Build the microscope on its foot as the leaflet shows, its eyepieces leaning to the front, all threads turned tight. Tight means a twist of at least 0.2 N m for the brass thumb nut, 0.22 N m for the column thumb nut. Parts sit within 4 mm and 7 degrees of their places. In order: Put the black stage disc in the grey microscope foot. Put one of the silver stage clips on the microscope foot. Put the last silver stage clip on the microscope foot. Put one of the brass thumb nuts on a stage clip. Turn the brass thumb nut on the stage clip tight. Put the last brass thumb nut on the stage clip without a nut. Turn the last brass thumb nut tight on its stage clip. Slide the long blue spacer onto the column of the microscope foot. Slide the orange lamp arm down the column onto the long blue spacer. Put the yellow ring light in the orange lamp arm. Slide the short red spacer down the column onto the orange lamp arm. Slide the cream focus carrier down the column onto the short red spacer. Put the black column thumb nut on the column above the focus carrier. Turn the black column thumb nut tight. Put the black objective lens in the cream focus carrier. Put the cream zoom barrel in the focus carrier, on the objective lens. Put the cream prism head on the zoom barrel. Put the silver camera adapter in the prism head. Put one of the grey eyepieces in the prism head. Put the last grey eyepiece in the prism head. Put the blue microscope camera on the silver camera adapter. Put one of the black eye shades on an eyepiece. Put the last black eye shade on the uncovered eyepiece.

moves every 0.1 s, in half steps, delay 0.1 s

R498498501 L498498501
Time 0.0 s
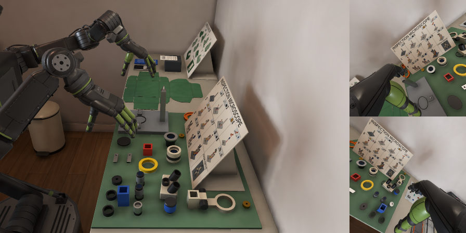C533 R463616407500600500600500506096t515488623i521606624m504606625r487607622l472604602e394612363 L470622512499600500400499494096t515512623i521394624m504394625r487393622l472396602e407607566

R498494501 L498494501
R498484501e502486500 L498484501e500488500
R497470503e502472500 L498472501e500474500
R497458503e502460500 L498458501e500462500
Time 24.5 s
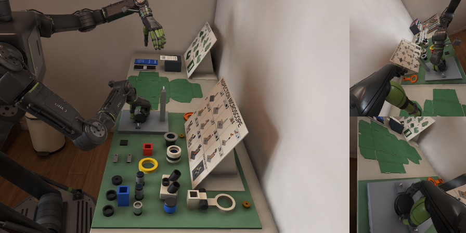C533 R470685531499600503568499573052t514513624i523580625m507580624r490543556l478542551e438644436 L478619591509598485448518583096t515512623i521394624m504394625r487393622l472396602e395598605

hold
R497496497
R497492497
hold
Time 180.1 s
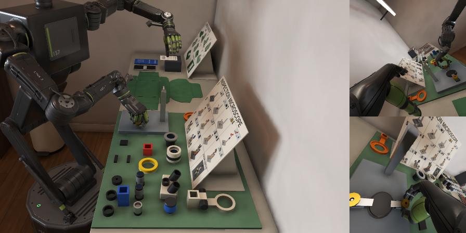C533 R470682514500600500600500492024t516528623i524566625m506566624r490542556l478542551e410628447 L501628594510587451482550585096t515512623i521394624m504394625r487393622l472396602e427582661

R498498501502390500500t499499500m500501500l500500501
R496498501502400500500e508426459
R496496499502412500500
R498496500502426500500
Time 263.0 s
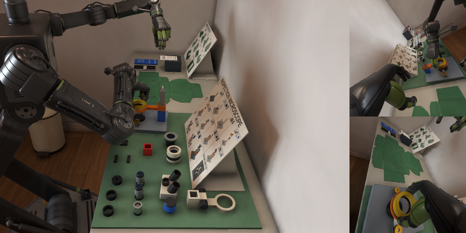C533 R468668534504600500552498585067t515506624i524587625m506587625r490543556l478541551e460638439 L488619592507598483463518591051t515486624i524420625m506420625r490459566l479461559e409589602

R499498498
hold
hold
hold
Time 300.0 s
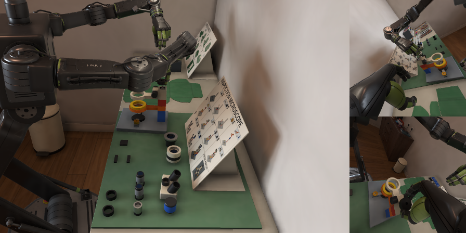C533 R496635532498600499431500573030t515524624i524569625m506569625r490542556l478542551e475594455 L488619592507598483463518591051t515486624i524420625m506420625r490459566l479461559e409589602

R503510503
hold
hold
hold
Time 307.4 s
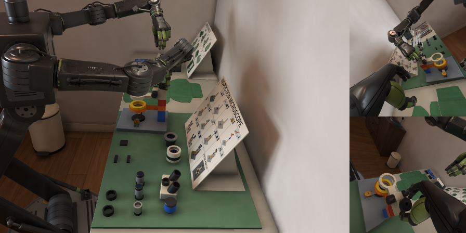C533 R495642534500600500428500570043t515518624i524576625m507576626r490540566l478539559e473597457 L488619592507598483463518591051t515486624i524420625m506420625r490459566l479461559e409589603

hold
R499498494
hold
Rt500502500i500497500m500497500
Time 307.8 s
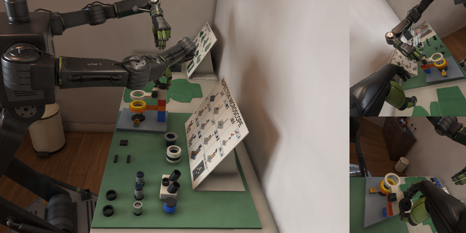C533 R496642533501600500427500568043t515518624i524576625m507576626r490540566l478539559e473596458 L488619592507598483463518591051t515486624i524420625m506420625r490459566l479461559e409589603

R499498498500502500500t500505500i500495500m500495500
R499496496500506500500t500508499m500496499r500500499l500500499
R499496494t500505500i500495500m500494500r500500501l501500500
R497498493502504500500t500499500i500495500m500495500
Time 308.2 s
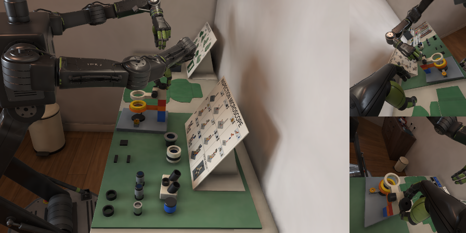C533 R496642533501600500429501570035t515522624i524571625m507572625r490540565l478539559e474597457 L488619592507598483463518591051t515486624i524420625m506420625r490459566l479461559e409589603

R497498495500528500500i500494500m500495500r500500501e511500463
R499498496499562498500t501508499i499497499m500498499r500500499
R499498494500584498500t501518496i499494498m499494497r500500497l500500498e523492411
R501498494502588499500t502525493i498490496m499490495
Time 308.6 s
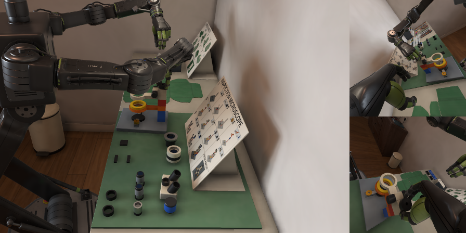C533 R496642533501600499460501591030t515524624i524568625m507569625r490540565l479539559e477596444 L488619592507598483463518591051t515486624i524420625m506420625r490459566l479461559e409588603

R501498496502584500500i498488497m499488496r500500497l501500497
R501498496500582500500i498486496m500486495r500500497l501501497
R501498496500580498500
R501498496500578498500r500500497l500500498e502478490 Le505500495
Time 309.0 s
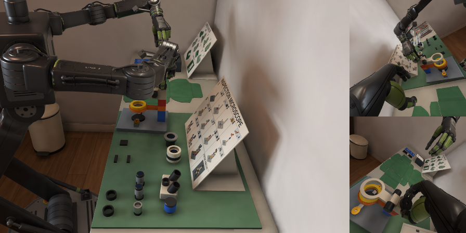C533 R495642533500600499511501599028t515526624i524568625m506569625r490540562l479539556e479590434 L488619592507598483463518591051t515486624i524420625m506420625r490459566l479461559e409588603

R501498494500580498500r500500497l500500498
R501498494500584498500t501519495i498488497m499488496l500500498
R501498494500588498500t501521494i498487497m499487496r500501497l500501498
R501498494500598498500l500501498
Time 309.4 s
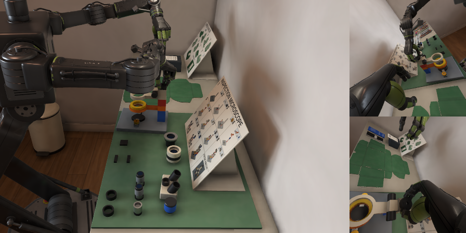C533 R495642533500600500571500571028t516525624i524568625m506569625r490540559l479540553e478588438 L488619592506598483463518591051t515486624i524420625m506420625r490459566l479461559e409589602

R501498494500610500500
R501498494498616500500i498487496r500501499l500501499e477500597 Le505502497
R499498494498618500500
R497496493499594498500t500512498i499494499m500494498
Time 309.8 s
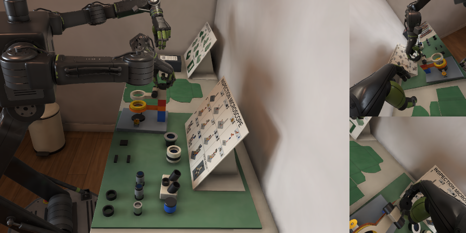C533 R496642533500600500600500506028t516525624i524567625m506568625r490541557l478541551e474589456 L488619592507598483463518591051t515486624i524420625m506420625r490459566l479461559e409589602

R497496493499546498500t500501500i500501500m500501500r500499500l500499500
R498498491500512500500t500498500i500503500m500503500
Rt500497500i500505500m500504500
Rt499495500i500508500m500507500r500500502l500500502
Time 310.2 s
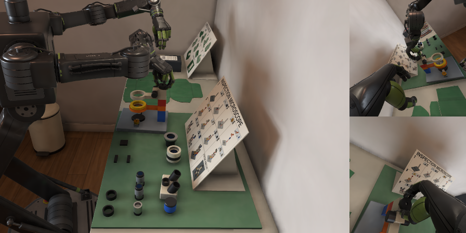C533 R496642532501600500597499474035t517521625i524570625m506571626r490541557l478540551e473590461 L488619592507598483463518591051t515486624i524420625m506420625r490459566l479461559e409589602

Rt498495500i499507500m500505500r500500504l500500503
R498498501i499503500r500499504l501499503
Rt499499500r500500506l501499505
R498498500500474500500t500501500
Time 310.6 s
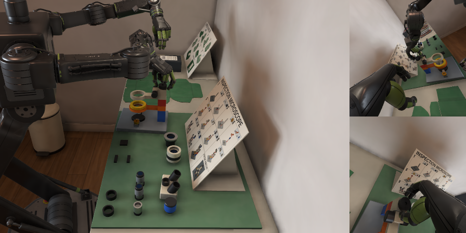C533 R496642532501600500597499475045t515517625i524576626m506576626r491540561l478540555e472590461 L488619592507598483463518591051t515486624i524420625m506420625r490459566l479461559e409589602

R499498498500428500500l500500504e522488439 Le507500497
R499498494500394500500t500501500r500500502
R499496494500384502500
R499496496500388502500e517498418
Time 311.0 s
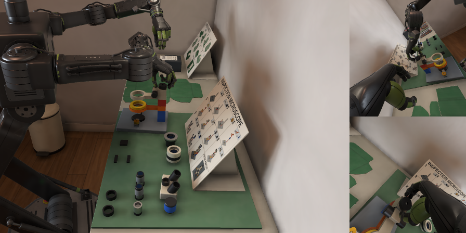C533 R496642532500600499592500540043t515518625i523576626m506576626r491540565l479539559e477588445 L488619592507598483463518591051t515486624i524420625m506420625r490459566l479461559e409589602

R498498500502398500500e511490437
R498498500502406500500
R498496500502412500500
R499498498501420502500
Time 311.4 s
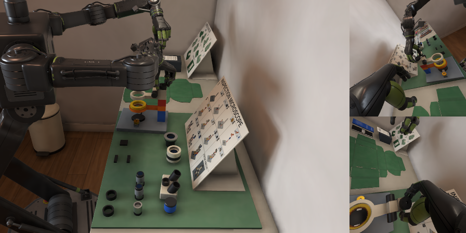C533 R495642532501600499550501586043t515518625i523576626m506576626r491540566l479539559e479588434 L488619592507598483463518591051t515486624i524420625m506420625r490459566l479461559e409589602

R500496498501424502500
R500496498502422500500
R499498498502420500500
R497498497502420500500t500502500i500498500m500498500e492540554
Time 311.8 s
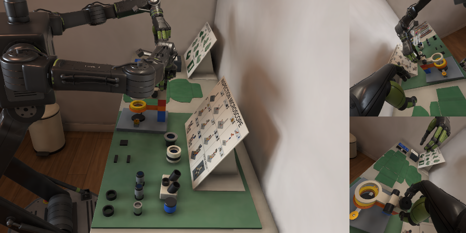C533 R496642532500600500496500600043t515518625i523576626m506576625r491540566l479539559e478594437 L488619592507598483463518591051t515486624i524420625m506420625r490459566l479461559e409589602

R496498499500418500500t500506499i500497499m500497499
R497498497500414500500t500502500i500498500m500498500
R499496498502420500500t500506499i500497499m500497499
R499498498502452500500t500503500i500496500m500496500
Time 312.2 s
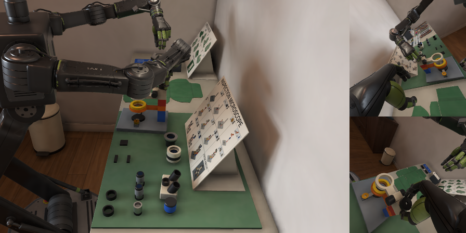C533 R496642533500600500439500579037t515521624i523573625m506573625r491540566l479539559e475597454 L488619592507598483463518591051t515486624i524420625m506420625r490459566l479461559e409589603

Rt499500500m500495500
Rt499499500i500497500
Ri500497500m500496500
Ri500496500m500501500
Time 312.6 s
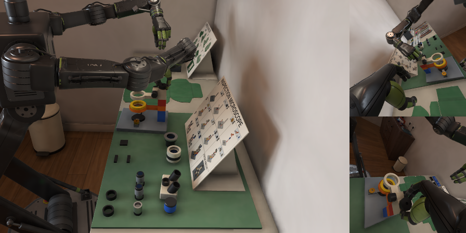C533 R496642533500600500429500570034t515521624i523570625m506570625r491540566l479539559e474597456 L488619592507598483463518591051t515486624i524420625m506420625r490459566l479461559e409589603

Rt501507499i500498500m500497499
R499498496t501515497i499495499m500494498r499500498l500500498
R499498496500508498500r500500497l501500497
R499498496500540498500t501515497i499493498m500492498
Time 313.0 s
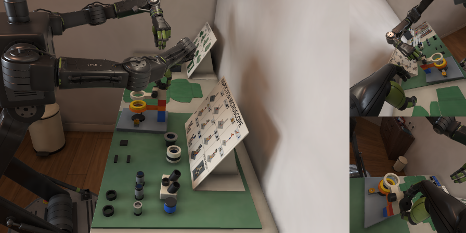C533 R496642533501600500431500572030t515523624i523569625m506569625r490540564l479539558e474597455 L488619592507598483463518591051t515486624i524420625m506420625r490459566l479461559e409589602

R499498496498574500500m500492497r500500497l501501497e521500419
R497498495500586500500t502516496i499492498r500500497
R497498495500586498500t502518495i499491497m499490496l500500498e514480431
R499498496500584498500t503520494i499489497m499489496r500500497l500500498
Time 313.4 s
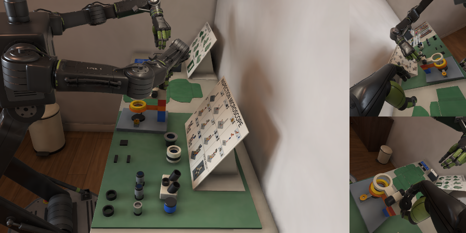C533 R496642533501600499481501598030t514524624i524569625m506569625r490540561l479540555e478595439 L488619592507598483463518591051t515486624i524420625m506420625r490459566l479461559e409589603

R499498496500580500500t503521494m499488496l500500498
R499498496502578500500r500501497l500501498e502482482
R499498496500578498500l500501498
R499498496500582498500
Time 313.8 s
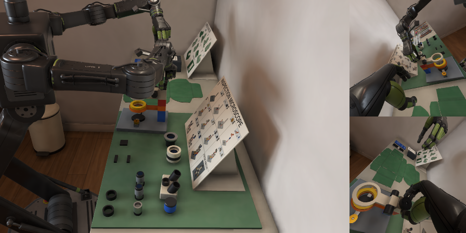C533 R496642533500600500537500593029t515525624i524569625m506568625r491541558l479541552e479590434 L488619592507598483463518591051t515486624i524420625m506420625r490459566l479461559e409589603

R499498496500586500500i498488497r499501499l500501499
R499498496500590500500
R499498496500602500500
R499498496500612498500t501520494r500502499
